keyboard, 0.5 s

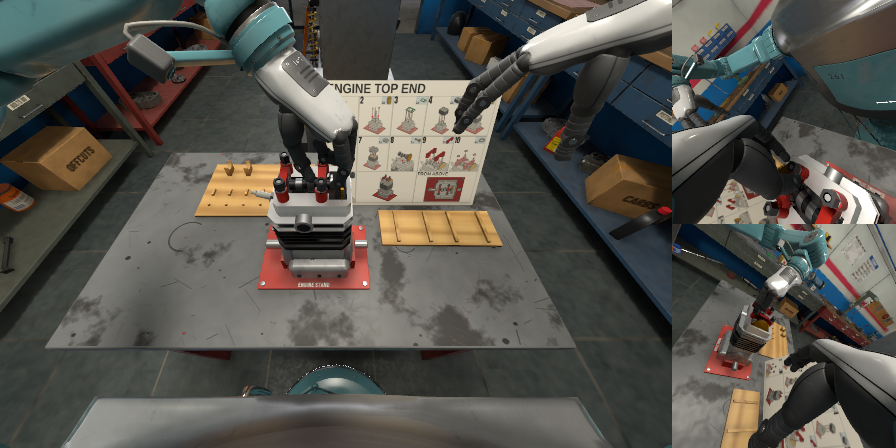R 217 165 250, 0 100 0, -86 0 50, 96, tips 16 -12 123, 21 105 124, 4 106 126. L -18 212 225, 1 100 0, -92 1 39, 11, tips 16 -28 124, 16 -65 125, 7 -42 73. Base. Head 0 55. Camera 494, 0 82 57, 100 0 0

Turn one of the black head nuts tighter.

R> x1 L> a1 r18 w1 q20 middle 0 -1 1
